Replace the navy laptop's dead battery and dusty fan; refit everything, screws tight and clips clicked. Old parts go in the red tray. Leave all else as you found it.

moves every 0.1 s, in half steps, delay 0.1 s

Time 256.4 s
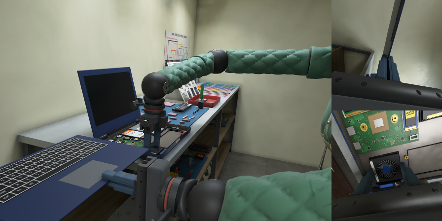C514 R493582446500600500537500593063e563507550 L473562362407500537500400500003e602498264

R506496503
hold
R504496503
hold
R502496502
hold
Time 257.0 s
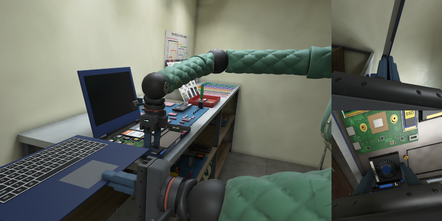C514 R493582446500600500537500593063e563507551 L473562362407500537500400500003e602498264

R502496500
R502498498
hold
R504498501
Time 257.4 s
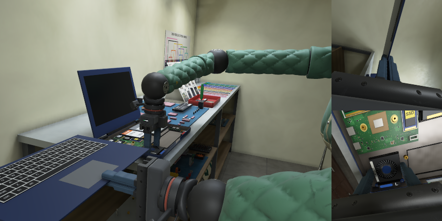C514 R493582446500600500537500593063e563507551 L473562362407500537500400500003e602498264

R504498503
hold
hold
R504498501500500500513
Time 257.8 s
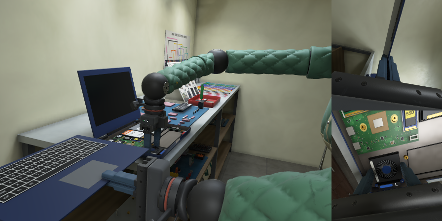C514 R493582446500600500537500593063e563507551 L473562362407500537500400500003e602498264

hold
hold
hold
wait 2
R502478500
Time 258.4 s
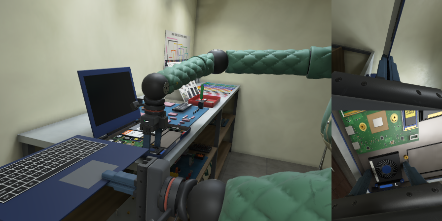C514 R493582446500600500537500593076e563507551 L473562362407500537500400500003e602498264

R502458502500500500497
R504432513500502500500
R509426530500504500500
R516442570500510500488
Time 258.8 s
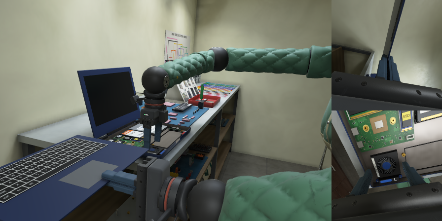C514 R493575447500600500537500593073e563503552 L473562362407500537500400500003e602498264

R524474606500514500476
R526492628500518500500
R528494631500518500488
R529496627500518500500e550496586 Le487508506
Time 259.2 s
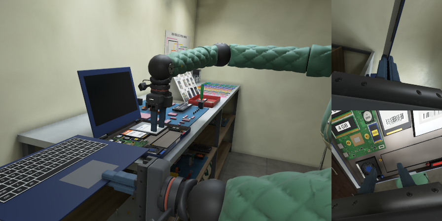C514 R497568466500600500545500589049e571499569 L473562362407500537500400500003e602498264

R527496624500516498487
R527494626500516498500
R528494629500518500492
R528496629500518500500
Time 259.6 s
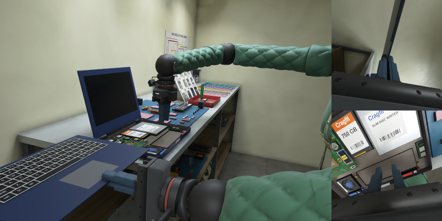C514 R502567492500600500556500583024e584498589 L473562362407500537500400500003e602498264

R528496629500518500500
R527496624500518500500e562500562
R526496628500518500500e567494560
R518496629500518498500e564498554
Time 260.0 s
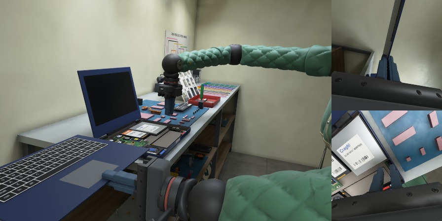C514 R508567518500600500566500575016e600497605 L473562362407500537500400500003e602497264

R508498629500518498500
R484496627502518500500
R465498622502518500500
R447500617500518500500
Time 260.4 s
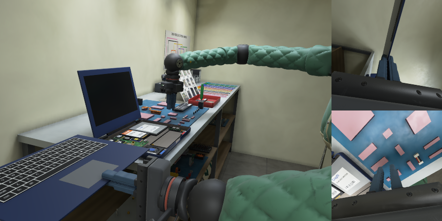C514 R509567545500600500575500566016e613497616 L473562362407500537500400500003e602498264

R438500611500518500500
R432500610502518500500
R433498604502516500500e468506476
R436498600502516502500e464504473
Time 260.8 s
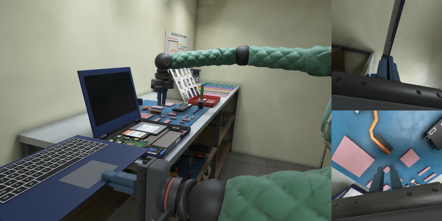C514 R496567568501600500583500555016e613499616 L473562362407500537500400500003e602498264

R443498592502514502500
R458498568502510502500
R472498546500508500500
R486496524
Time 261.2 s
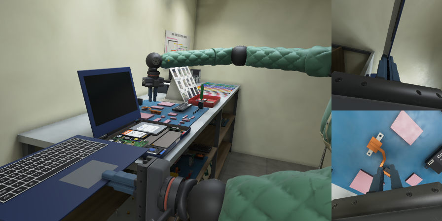C514 R484568587500600500588500547016e608499613 L473562362407500537500400500003e602498264

hold
hold
hold
hold
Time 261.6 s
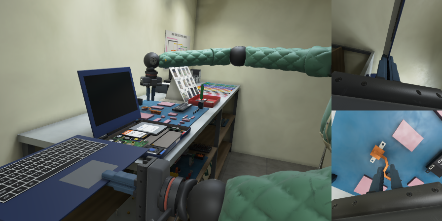C514 R482568590501600500589499545016e607499612 L473562362407500537500400500003e602498264

hold
R502518502
R502536502
R502544502
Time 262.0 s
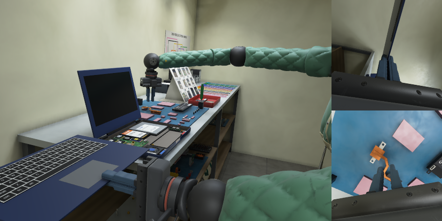C514 R482570590501600500589499545016e607500612 L473562362407500537500400500003e602498264

R502534502502500502500
R504530501
R504522501
R502510500
